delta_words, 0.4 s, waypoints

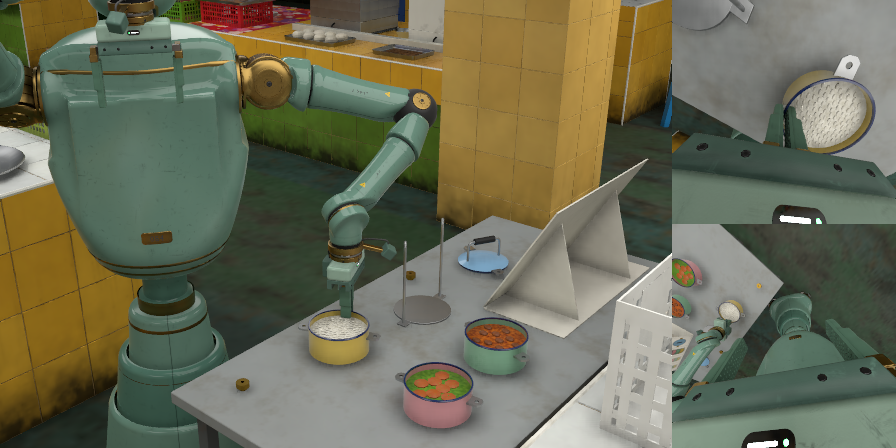R -317 333 1299, 0 100 0, -98 0 -19, 110. L 10 822 1469, 1 100 0, -28 0 -96, 5. Base. Camera 1661, -1 40 92, 100 1 0

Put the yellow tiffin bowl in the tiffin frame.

R right 1 away 1 tipaway 0 L right 7 up 26 near 1 tipaway 0 close 5 B500500499
